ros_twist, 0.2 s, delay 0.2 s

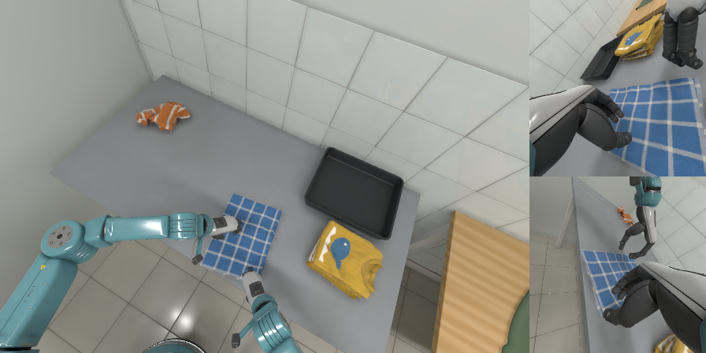R 561 -66 872, 0 0 -100, 64 77 0, 30, tips 15 24 124, 21 70 125, 4 69 125. L 655 94 873, 0 0 -100, -87 50 0, 30, tips 15 -25 124, 21 -69 125, 4 -69 126. Base. Camera 509 -79 1692, 43 21 -88, 55 -83 7

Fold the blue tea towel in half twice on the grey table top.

right_twist: {linear: {x: 0.000, y: 0.000, z: 0.000}, angular: {x: 0.00, y: 0.00, z: 0.00}}
right_gripper: {position: 0.030}
right_thumb: {thumb_x: 0.000, thumb_y: 0.000, thumb_z: 0.000}
right_index: {index_x: 0.000, index_y: 0.000, index_z: 0.000}
right_middle: {middle_x: 0.000, middle_y: 0.000, middle_z: 0.000}
left_twist: {linear: {x: 0.000, y: 0.000, z: 0.000}, angular: {x: 0.00, y: 0.00, z: 0.00}}
left_gripper: {position: 0.030}
left_thumb: {thumb_x: 0.000, thumb_y: 0.000, thumb_z: 0.000}
left_index: {index_x: 0.000, index_y: 0.000, index_z: 0.000}
left_middle: {middle_x: 0.000, middle_y: 0.000, middle_z: 0.000}
cmd_vel: {linear: {x: -0.081, y: -0.062}, angular: {z: 0.17}}
